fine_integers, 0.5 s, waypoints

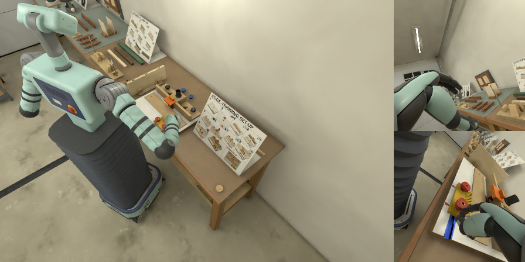R 221 -327 72, -9 -10 -99, 65 74 -14, 0, tips 28 66 79, 21 90 102, 4 33 54. L 252 617 253, 78 14 -61, -46 -54 -71, 60, tips 12 -3 104, 18 -76 105, 4 -76 105. Base. Camera -431 -867 1182, 53 29 -80, 47 -88 0
22075,-32708,7160,-10886,-28932,1990,0,2780,6556,7928,2069,9029,10245,416,3327,5420,25246,61713,25293,-21660,10862,-9546,6026,1238,-300,10409,1797,-7567,10526,351,-7604,10542,0,0,0

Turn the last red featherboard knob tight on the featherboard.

21901,-28991,7175,-10781,-28948,1989,0,2808,6537,7909,2574,9127,10255,415,3329,5410,25068,61759,25305,-21670,10856,-9557,6065,1254,-252,10386,1801,-7601,10547,346,-7670,10537,-8,-7,0
